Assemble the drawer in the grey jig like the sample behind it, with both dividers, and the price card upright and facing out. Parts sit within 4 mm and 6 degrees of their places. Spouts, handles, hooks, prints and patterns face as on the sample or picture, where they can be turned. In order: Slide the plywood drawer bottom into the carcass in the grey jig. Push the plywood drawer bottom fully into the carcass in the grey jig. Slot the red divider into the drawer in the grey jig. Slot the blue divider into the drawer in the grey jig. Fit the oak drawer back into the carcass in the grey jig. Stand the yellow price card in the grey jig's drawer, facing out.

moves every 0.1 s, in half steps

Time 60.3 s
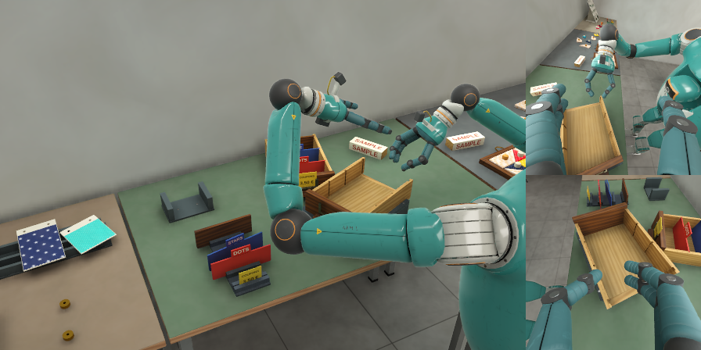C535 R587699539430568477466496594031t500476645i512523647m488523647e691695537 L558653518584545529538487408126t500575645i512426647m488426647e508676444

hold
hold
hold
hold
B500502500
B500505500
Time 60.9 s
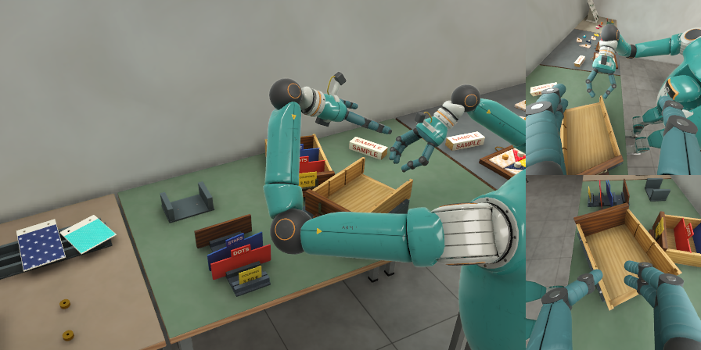C535 R587699539430568477465496594030t500476645i512523647m488523647e691695537 L558653518584545529538487408126t500575645i512426647m488426647e508676444

B499509500
B499512500
B499514500
B499516500
L500500500 B499519500
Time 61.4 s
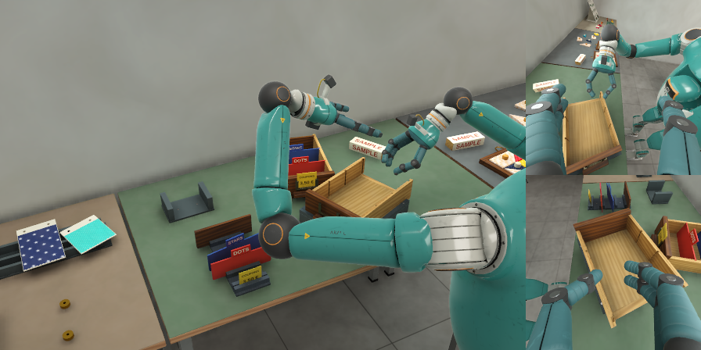C535 R580699535430568477465496594030t500476645i512523647m488523647e685695533 L551653514584545529538487408126t500575645i512426647m488426647e502676441

B499522500
B499524500
B499526500
B498528500
B498530500
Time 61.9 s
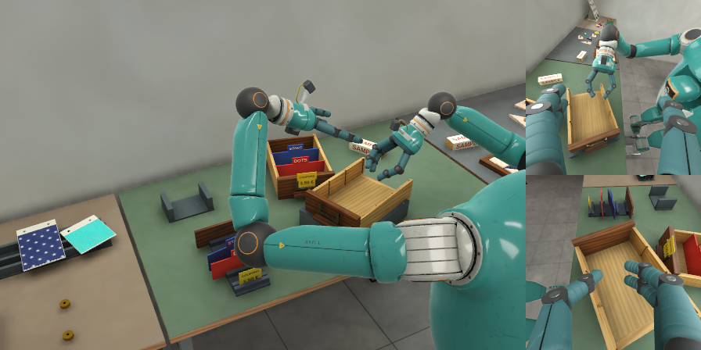C535 R568699529430568477465496594030t500476645i512523647m488523647e673695527 L538653508584545529538487408126t500575645i512426647m488426647e490676435

B498532501
B498534501
B498535500
B498536500
B498537500
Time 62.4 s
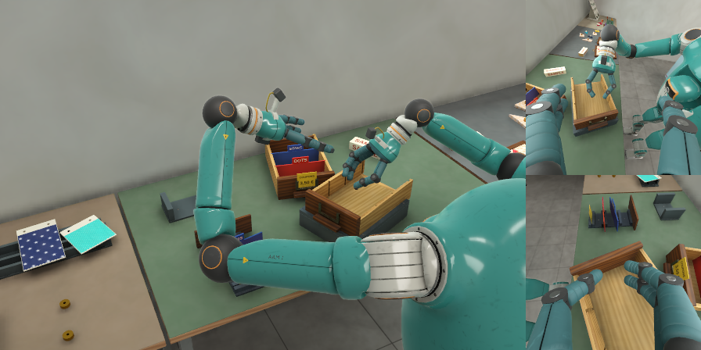C535 R550699520430568477465496594030t500476645i512523647m488523647e656695519 L521653499584545529538487408126t500575645i512426647m488426647e473676426

B498538500
B498539500
B498539500
B498539500
B498539500
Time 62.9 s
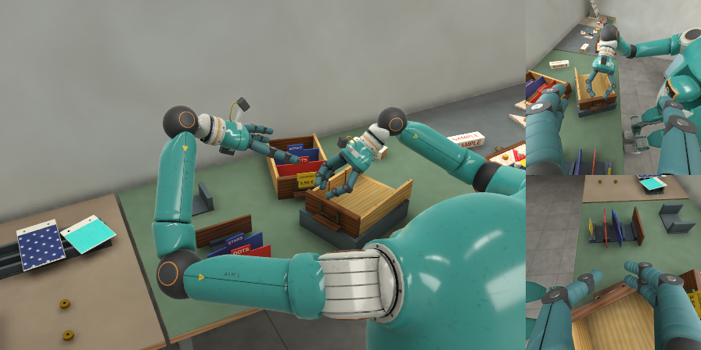C535 R531699510430568477465496594030t500476645i512523647m488523647e637695509 L502653489584545529538487408126t500575645i512426647m488426647e454676416

B498539500
B497539500
B497539501
B498537501
B498537500
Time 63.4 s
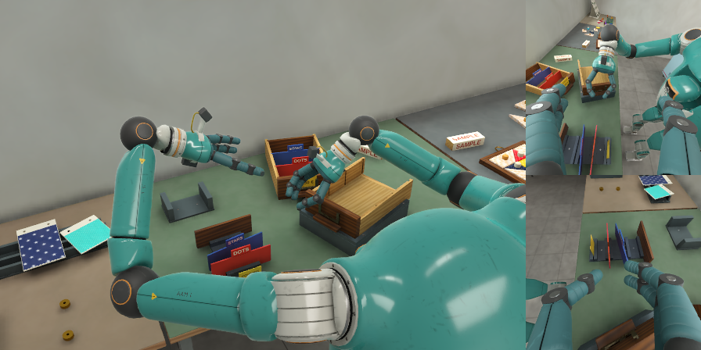C535 R512699500430568477465496594030t500476645i512523647m488523647e618695499 L483653479584545529538487408126t500575645i512426647m488426647e435676406

B498535500
B498534500
B498532500
B498531500
B499529500
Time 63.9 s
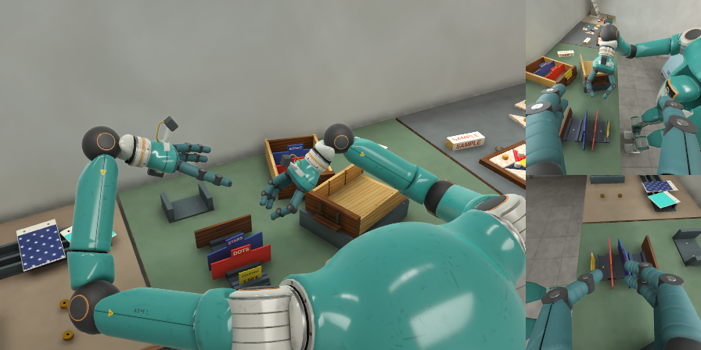C535 R496699492430568477465496594030t500476645i512523647m488523647e602695491 L467653471584545529538487408126t500575645i512426647m488426647e419676398

B499527500
B499525500
B499522500
B499519500
B499517500
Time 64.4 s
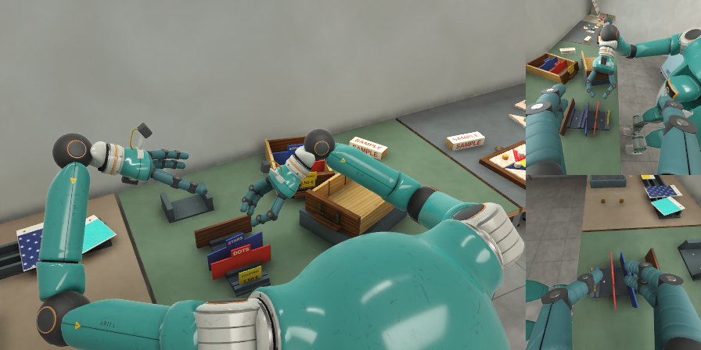C535 R485699486430568477465496594030t500476645i512523647m488523647e590695485 L456653465584545529538487408126t500575645i512426647m488426647e407676392

B499514500
B499512500
B499509500
B500506500
B500503500
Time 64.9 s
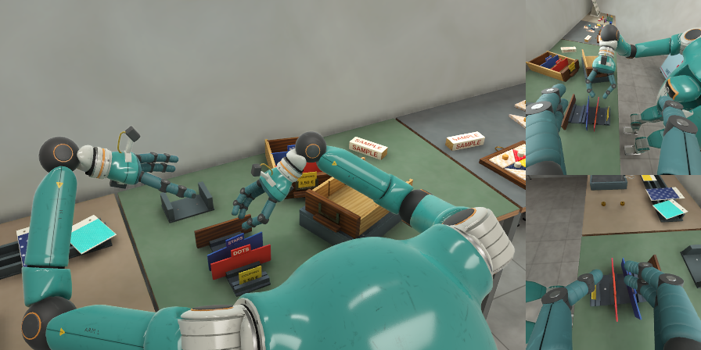C535 R481699484430568477465496594030t500476645i512523647m488523647e585695482 L451653463584545529538487408126t500575645i512426647m488426647e402676389

hold
hold
hold
hold
hold
R500508500
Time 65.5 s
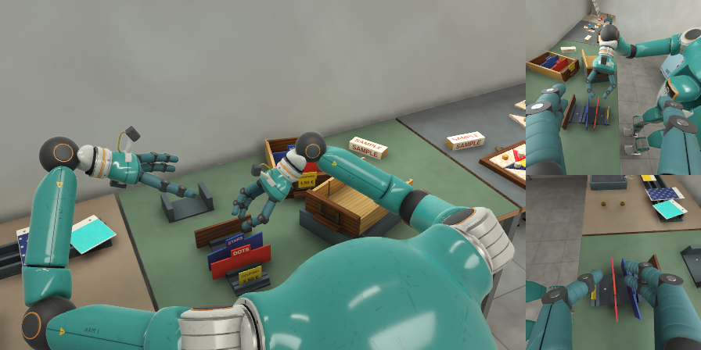C535 R481699484430568477465496594030t500476645i512523647m488523647e585695482 L451653463584545529538487408126t500575645i512426647m488426647e402676389

R498518499
R496534498
R496548498
R496554498
R496550498
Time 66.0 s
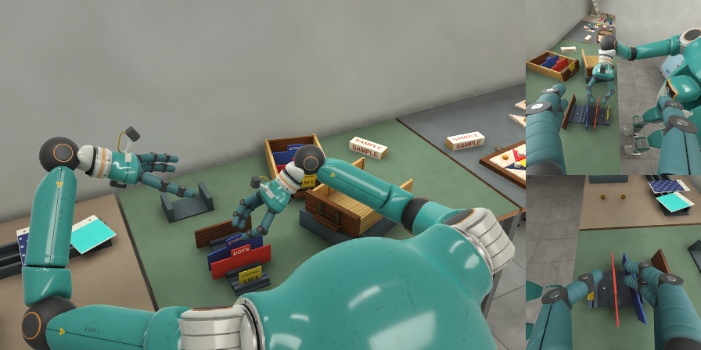C535 R480709484430568477465496594030t500476645i512523647m488523647e586700479 L451653463584545529538487408126t500575645i512426647m488426647e402676389

R496538498
R498526499
R500512500
hold
hold
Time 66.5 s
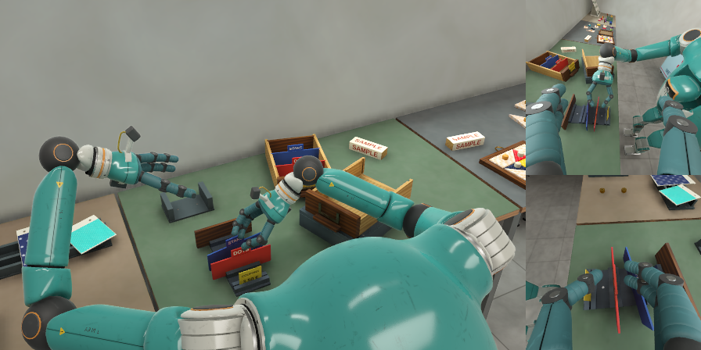C535 R479715483430568477465496594030t500476645i512523647m488523647e587702478 L451653463584545529538487408126t500575645i512426647m488426647e402676389

R500508500t500504500i500495500m500496500
R499520502i500494500m500495500
R498534504502500501500t500505500i500494500m500495500
R498542504504500502500t500504500i500494500m500495500
R499538502504500502500t500504500i500494500m500495500
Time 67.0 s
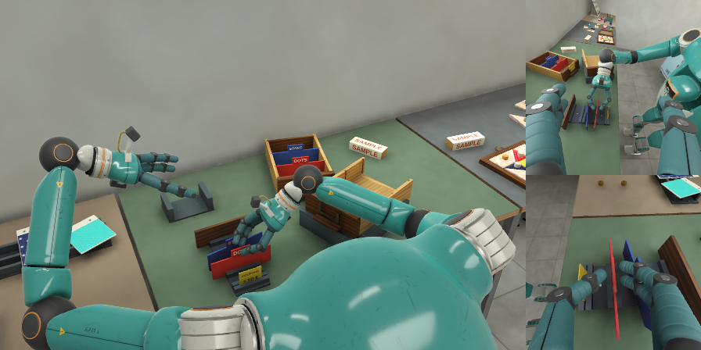C535 R479722484430568478465494593019t500481645i512517647m488517647e588705476 L451653463584545529538487408126t500575645i512426647m488426647e402676389

R499526502t500504500i500494500m500495500
Rt500504500i500494500m500495500
Rt500504500i500494500m500495500
Rt500504500i500494499m500495500
Rt500504500i500494499m500495500
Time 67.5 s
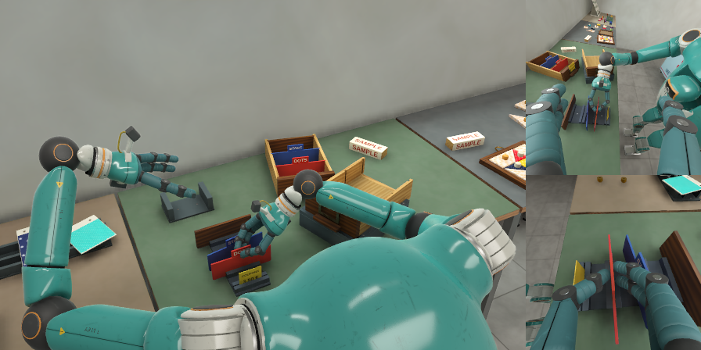C535 R479725484430568478465493593003t500488645i512507647m488509647e588706475 L451653463584545529538487408126t500575645i512426647m488426647e402676389

Rt500504500i500496500m500495500
Rt500504498i500496498m500497498
Rt500515492i500488493m500489494
Rt500524486i500480489m500482490
Rt500526484i500479488m500481490
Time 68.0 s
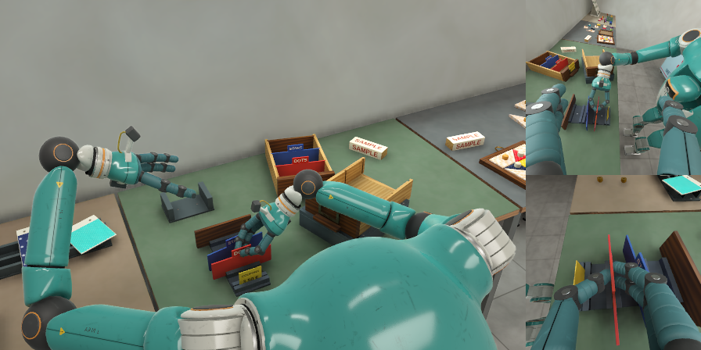C535 R479725484430568478465493593000t500491644i512505646m488506645e588706475 L451653463584545529538487408126t500575645i512426647m488426647e402676389

Ri500479488
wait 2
R500490500
R500476500e494494504
R500452500e491484511
R502434501e491474520
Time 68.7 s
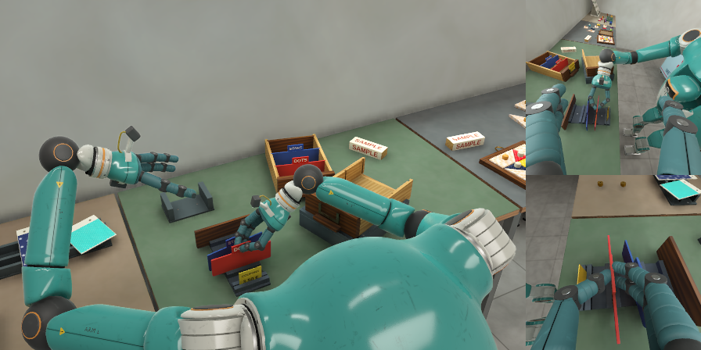C535 R479719484430568479465493593000t500491644i512505646m488506645e587705476 L451653463584545529538487408126t500575645i512426647m488426647e402676389

R509422504500504500500e498466525
R519416511500508500500e507464523
R538424519500516500500e525468518
R553436528498524499500t500518490i500482491m500484492e541474512
R567448536498530499500t500516492i500484492m500486493e554480507
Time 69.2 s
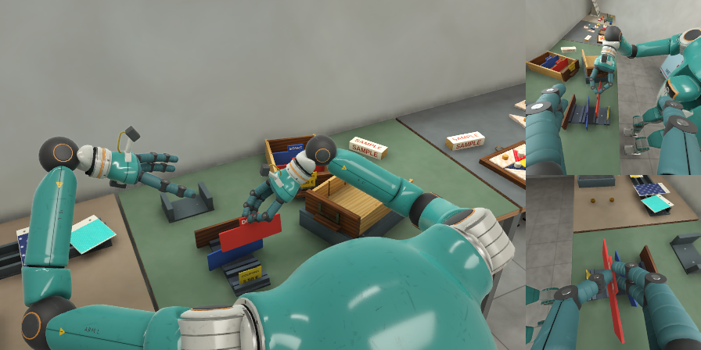C535 R487699489428568487476494597000t500492643i512505646m488506646e592696481 L451653463584545529538487408126t500575645i512426647m488426647e402676389

R574452540500534500500
R576464540498536499500
R576472540498536499500
R578482541499536497500
R578492541499536497500e562494479
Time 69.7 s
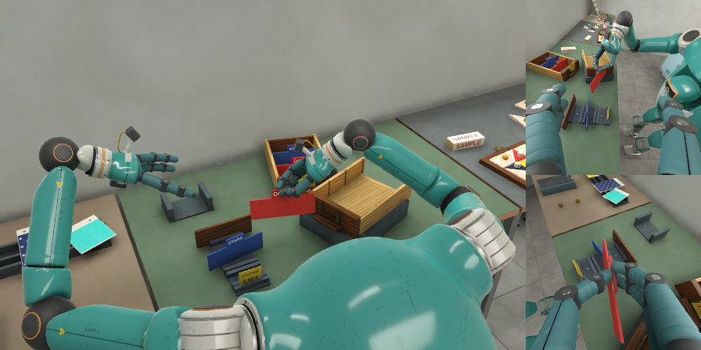C535 R508689500428568511510495599000t500491644i512505646m488506646e610691480 L451653463584545529538487408126t500575645i512426647m488426647e402676389

R575498542500536500500e557500475
R575500542500536500500e558498473
R576500540498536499500e555494474
R575498542498538499500e551492474
R575502542498538499500e546494475
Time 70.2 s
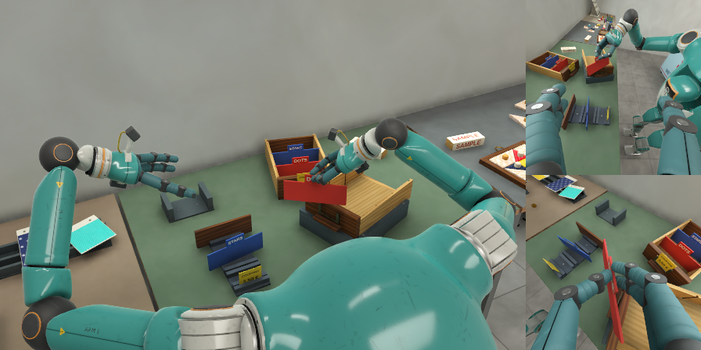C535 R529689512436569534543496590000t500491644i512505646m488506646e625690472 L451653463584545529538487408126t500575645i512426647m488426647e402676389

R575502542501536498500e542494475
R575506542501536498500
R572510539498534499500
R563520535498530499500
R551526529500526500500
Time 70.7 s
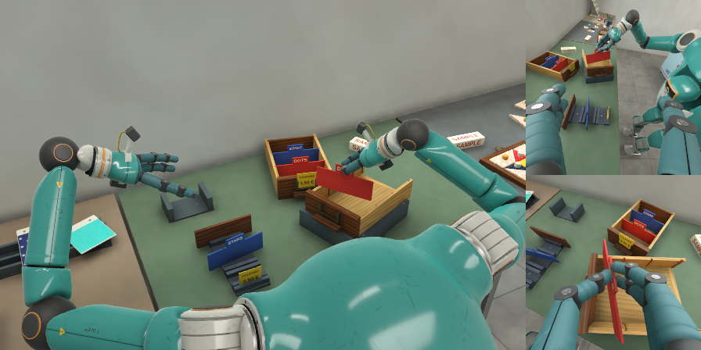C535 R550691523450570552569496572000t500491644i512505646m488506646e636689465 L451653463584545529538487408126t500575645i512426647m488426647e402676389

R535524520500518500500
R521516512500510500500
R508510506501506498500
hold
hold
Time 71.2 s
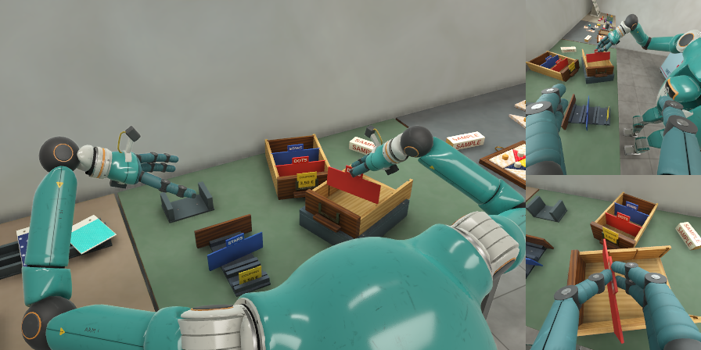C535 R555695527456570557576495565000t500491644i512505646m488506646e638691462 L451653463584545529538487408126t500575645i512426647m488426647e402676389

hold
R499498497503502499500
R499496497506504496500
R497496497512508492500t500516492i500483491
R497494497516512489500
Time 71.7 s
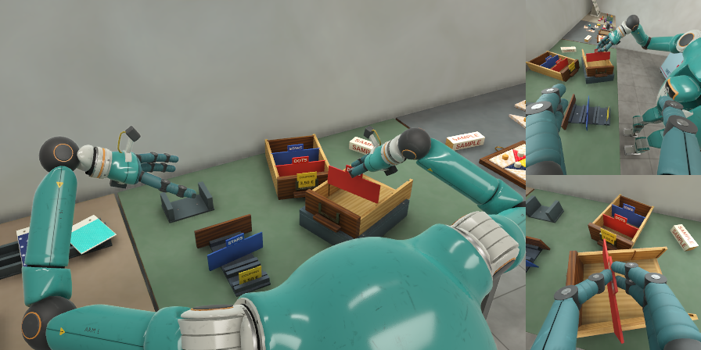C535 R555695526460568562578490562000t500491644i512505646m488506646e638690463 L451653463584545529538487408126t500575645i512426647m488426647e402676389

R497496497512510492500
R496496498509506495500
R498498499
hold
hold
hold
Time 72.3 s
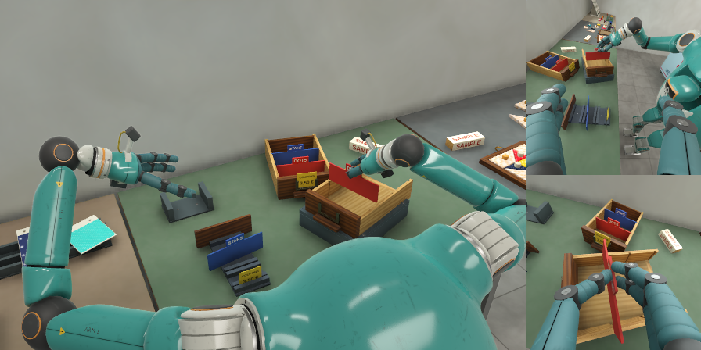C535 R554694526467565568581482557000t500491644i512505646m488506646e636690464 L451653463584545529538487408126t500575645i512426647m488426647e402676389

R499500502497500497500
R497502503
R497506501e493506501
R500508500e495510498
R500508500
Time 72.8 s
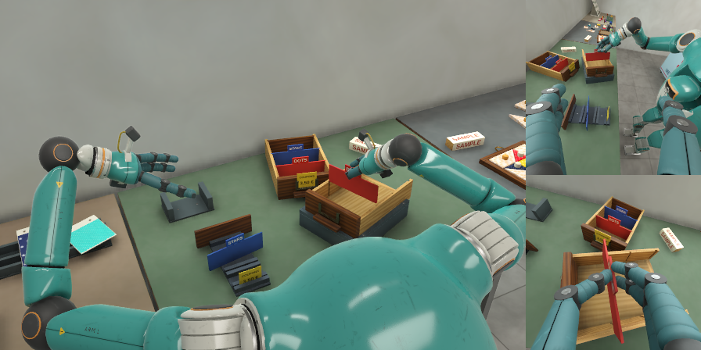C535 R554695526468566567580482557000t500491644i512505646m488506646e635691465 L451653463584545529538487408126t500575645i512426647m488426647e402676389

R499508502
R497504503
R499504502
R501504498503500503500
R503506497505500504500
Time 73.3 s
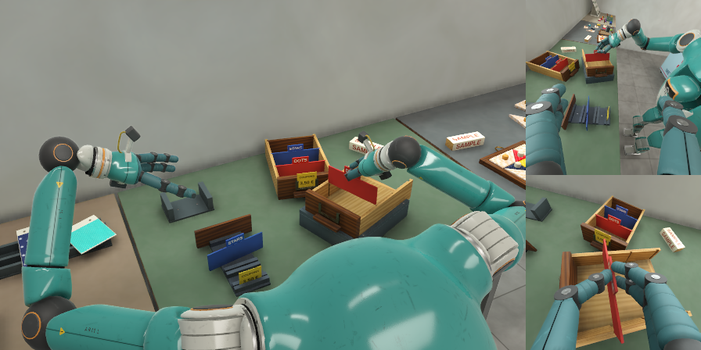C535 R554696526467566568580482557000t500491644i512505646m488506646e635692464 L451653463584545529538487408126t500575645i512426647m488426647e402676389

R504508495505500504500t500515493
R503506497
R501506498
hold
hold
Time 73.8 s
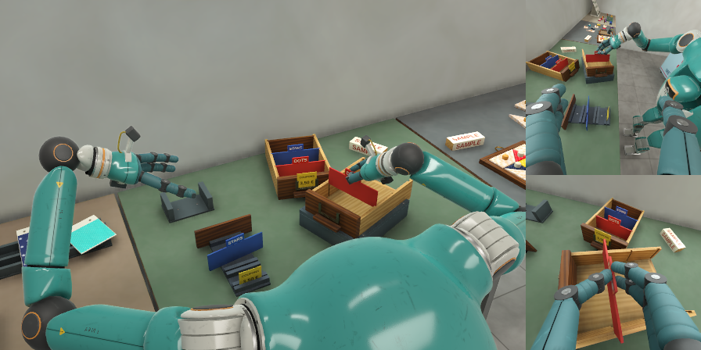C535 R554698526466564569581482556000t500491644i512505646m488506646e637694461 L451653463584545529538487408126t500575645i512426647m488426647e402676389

R500500500
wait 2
R500506500
R500514500
R500526500
R500534500
